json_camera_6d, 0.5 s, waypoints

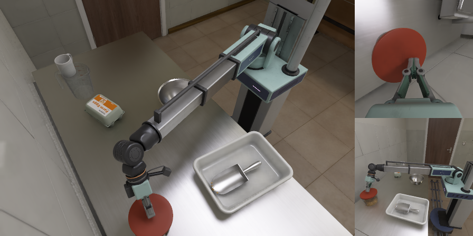R -89 310 805, 25 91 33, 35 23 -91, 0. Base. Camera 990, 0 -61 -79
{"arm": {"position": [-0.089, 0.310, 0.805], "rotation": [0.904, -0.339, 0.259, 0.348, 0.234, -0.908], "gripper": 0.000}, "base": [0.000, 0.000, 0.000]}

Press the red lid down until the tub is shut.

{"arm": {"position": [-0.089, 0.326, 0.828], "rotation": [0.905, -0.339, 0.259, 0.347, 0.234, -0.908], "gripper": 0.000}, "base": [0.000, 0.000, 0.000]}
